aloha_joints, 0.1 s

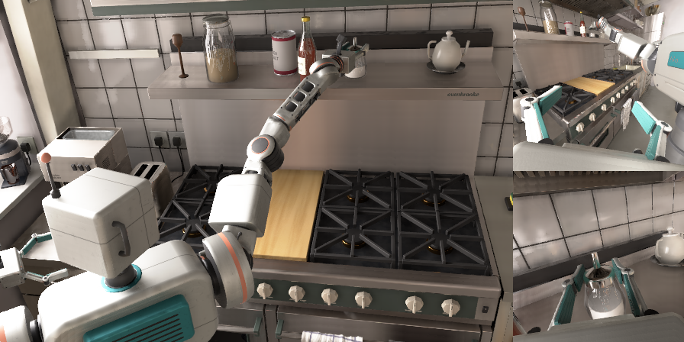R joints 125 36 57 32 109 40 -41, 498 -1027 650, 52 -85 0, -85 -52 0, 61. L joints 29 46 -11 126 -77 71 -75, 418 122 286, 1 -100 -7, -96 1 -27, 144. Torso joints 355. Camera -968 56 1252, 78 -34 -52, -45 -89 -9
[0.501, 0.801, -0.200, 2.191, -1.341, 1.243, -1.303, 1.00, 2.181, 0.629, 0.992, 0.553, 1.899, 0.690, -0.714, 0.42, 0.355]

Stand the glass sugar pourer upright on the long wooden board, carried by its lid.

[0.499, 0.802, -0.197, 2.190, -1.339, 1.245, -1.307, 1.00, 2.159, 0.571, 1.022, 0.677, 1.948, 0.734, -0.827, 0.35, 0.355]
